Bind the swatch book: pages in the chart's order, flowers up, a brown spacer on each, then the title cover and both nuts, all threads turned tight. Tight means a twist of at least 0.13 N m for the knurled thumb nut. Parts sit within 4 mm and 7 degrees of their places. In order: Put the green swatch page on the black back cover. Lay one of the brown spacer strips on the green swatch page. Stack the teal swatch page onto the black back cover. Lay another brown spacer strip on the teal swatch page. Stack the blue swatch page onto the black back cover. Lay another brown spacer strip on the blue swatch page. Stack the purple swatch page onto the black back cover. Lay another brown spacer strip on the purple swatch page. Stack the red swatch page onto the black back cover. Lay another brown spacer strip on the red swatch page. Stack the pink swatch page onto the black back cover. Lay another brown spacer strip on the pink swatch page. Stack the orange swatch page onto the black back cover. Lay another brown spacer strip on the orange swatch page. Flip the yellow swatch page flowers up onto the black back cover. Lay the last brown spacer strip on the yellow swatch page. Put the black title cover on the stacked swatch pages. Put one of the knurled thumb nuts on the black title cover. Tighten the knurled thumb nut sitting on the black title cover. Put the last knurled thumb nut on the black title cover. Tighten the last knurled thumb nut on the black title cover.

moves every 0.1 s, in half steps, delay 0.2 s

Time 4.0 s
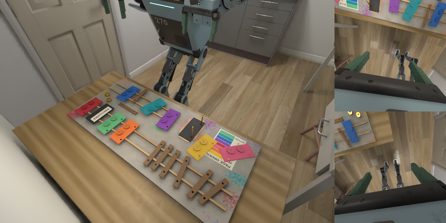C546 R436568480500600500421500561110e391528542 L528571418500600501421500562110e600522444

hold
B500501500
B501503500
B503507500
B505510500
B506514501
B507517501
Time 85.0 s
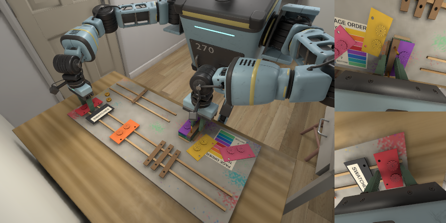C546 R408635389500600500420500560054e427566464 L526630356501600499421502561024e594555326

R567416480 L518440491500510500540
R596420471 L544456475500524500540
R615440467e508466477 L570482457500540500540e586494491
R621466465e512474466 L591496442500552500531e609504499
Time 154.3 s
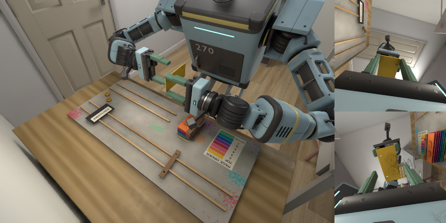C546 R502583375581498441502600499074e433603478 L497585364420500560500400500055e618596330

R514500492
R508498494e498492491
R505500496e498494494
R503500498e500498497
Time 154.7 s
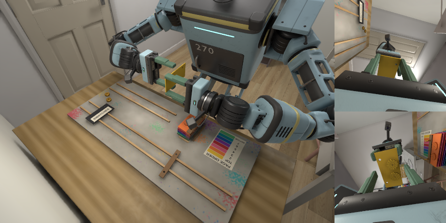C546 R505583372581498441501600499074e434603475 L497585364420500560500400500055e618596330

Re500500497
hold
hold
R500500500500500500475
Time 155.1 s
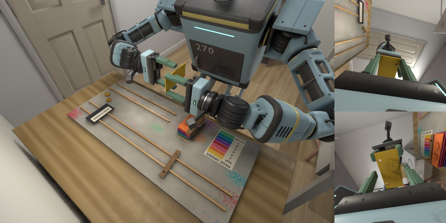C546 R506583372581498441501600499074e433602474 L497585364420500560500400500055e618596331

hold
hold
hold
hold
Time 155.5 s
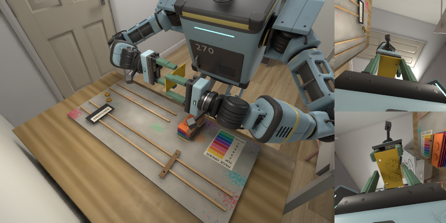C546 R506583372581498441501600499057e433602474 L497585364420500560500400500055e618596330

hold
L500500500500500500520
hold
hold
hold
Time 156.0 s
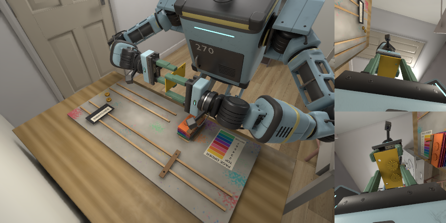C546 R506583372581498441501600499054e433602474 L497585364420500560500400500070e618596330

hold
hold
L506500495e505508504
L518500487e514516509
L538500474e531516512
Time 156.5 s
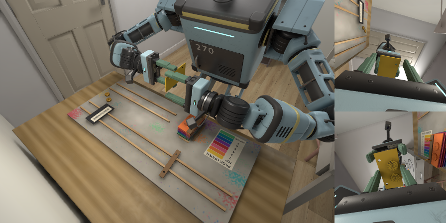C546 R506583372581498441501600499054e433602474 L497585364420500560500400500075e618597331

L557500460e551504512
L563502453496500495500
L555504457490500487500
L546512461481500474500
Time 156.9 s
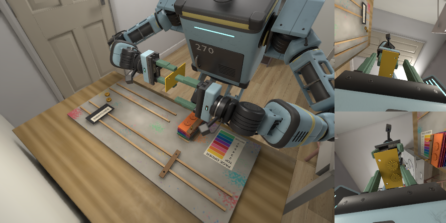C546 R506583372581498441501600499054e434602474 L508585356420502560499400501075e628597333

L543520461469502458500
R498502501502500503500 L546524458461502447500
R498506501508500511500 L553528451457500439500
R500512500518498524500 L557528445453498437500e494418485
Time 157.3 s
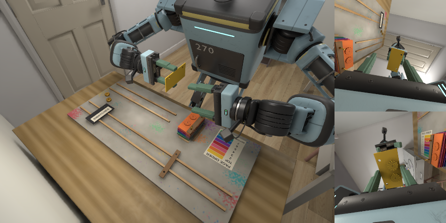C546 R506583372581499441501600500054e433601474 L518589347426536556471407522075e634583330

R498518501530498540500e470412477 L558526444452498436500
R497524502539500553500 L561524445452500436500
R492528503544502559500 L561522445453500437500
R489530506547502563500 L558520447457500439500
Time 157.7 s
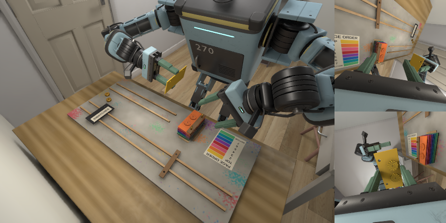C546 R506587372577533445473594519054e428584469 L531595335454582534434443549075e631567327

R486526505548500564500 L553516451461500444500e462456493
R486524508547500567500e529398411 L545512459467502455500e469458498
R487522510547500567500e545400407 L532508473476502468500e476474498
R486518511547500563500e557412405 L518504487487500482500e482488499
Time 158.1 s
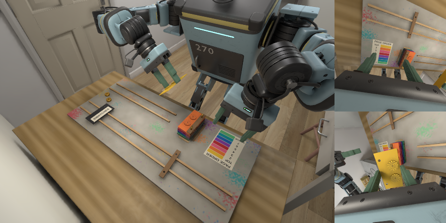C546 R503594373549580465435560547054e430562453 L543598324492599506420490559075e624558326

R487518512544500559500e564428412 L506504495e492500499
R490512510536500548500e560442430 L502502499499502498500
R493506508525500534500e544468452 L500500500
R495502504513500518500e525486474 L498498501500500500500
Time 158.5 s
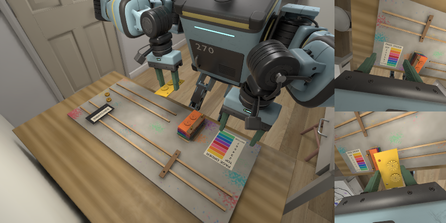C546 R501597376508599494420510559054e443545435 L545599321500600500420500560075e622557326

R497502502505500506500
hold
hold
hold
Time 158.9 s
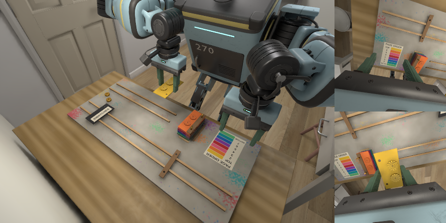C546 R500598376500600500419500559054e446543432 L545599322500600500420500560075e622557326

hold
R514514489
R529532476
R542564466501502502500
R547586463
R534576475
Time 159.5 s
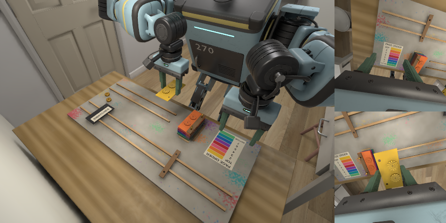C546 R504603373500600500419500559054e451547426 L545599322500600500420500560075e622557326

R514550489
R503524498
hold
hold
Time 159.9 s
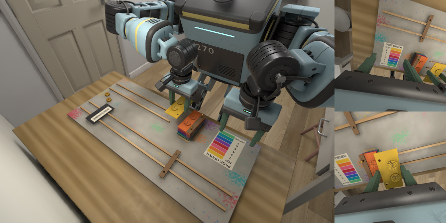C546 R510616368499600501420499560054e454553421 L545599321500600500420500560075e622557326

hold
hold
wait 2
R513500490501500502500
R527500480502502503500e534490475
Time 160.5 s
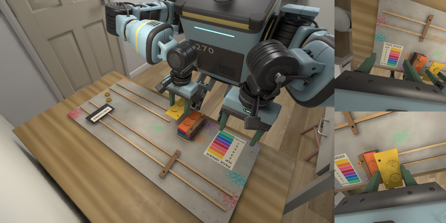C546 R510617368500600501420499560054e454554421 L545599322500600500420500560075e622557326

R548500464504502505500
R559500456502500506500
R548506467502500506500 L500502500
R526510481
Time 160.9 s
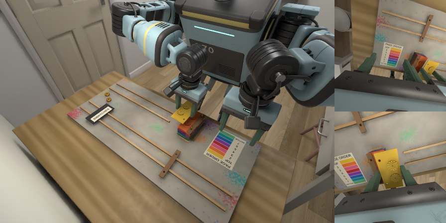C546 R519617361496600503420495560054e465553413 L545599322500600500420500560075e622557326

R510508493
hold
hold
R502500499
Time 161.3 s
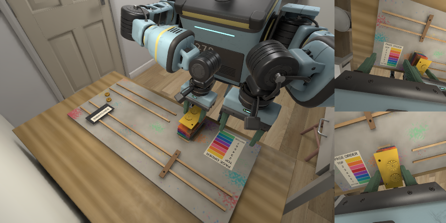C546 R523619359495600503421494561054e470554410 L545599322500600500420500560075e622557326

hold
hold
R498504501
R498510501
R500512500
